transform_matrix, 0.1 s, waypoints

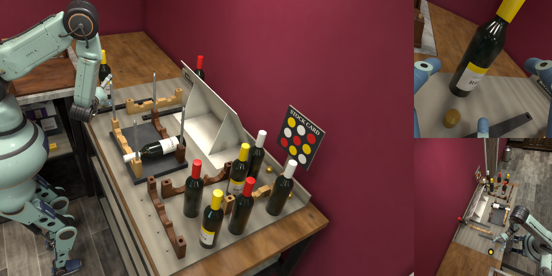R 380 130 114, 54 82 -17, 84 -55 0, 120, tips 0 -68 147, 59 34 146, -59 34 147. Base. Camera 112 -1078 868, 45 61 -65, 85 -51 11
matrix: 0.093 0.837 0.539 0.380 0.145 -0.547 0.824 0.130 0.985 0.002 -0.172 0.114; gripper: 0.120; thumb: 0.000 -0.068 0.147; index: 0.059 0.034 0.146; middle: -0.059 0.034 0.147
base: 0.000 0.000 0.000

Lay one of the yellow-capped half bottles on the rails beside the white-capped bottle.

matrix: 0.100 0.837 0.539 0.386 0.145 -0.548 0.824 0.138 0.984 -0.004 -0.176 0.110; middle: -0.059 0.034 0.146
base: 0.000 0.000 -0.001
